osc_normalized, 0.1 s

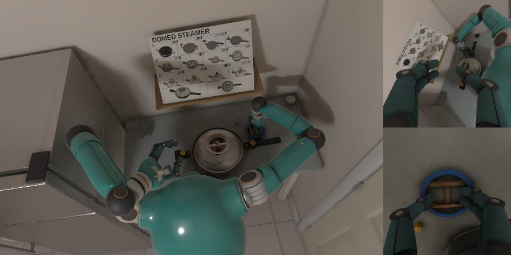R 454 -367 872, -3 0 -100, -100 0 3, 51, tips 0 -34 145, 12 34 146, -12 34 146. L 103 10 1434, 70 -55 -45, -67 -29 -68, 32, tips 0 26 146, 12 -24 147, -12 -24 147. Base. Camera -279 -93 2178, 53 5 -85, -11 -99 -12

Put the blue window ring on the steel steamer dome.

[0.000, -0.002, 0.040, 0.001, -0.039, 0.000, 0.00, 0.000, 0.000, 0.000, 0.000, 0.000, 0.000, 0.000, 0.000, 0.000, 0.000, 0.000, 0.000, 0.000, 0.000, 0.000, 0.49, 0.000, 0.000, 0.000, 0.000, 0.000, 0.000, 0.000, 0.000, 0.000, 0.000, 0.000, 0.000]
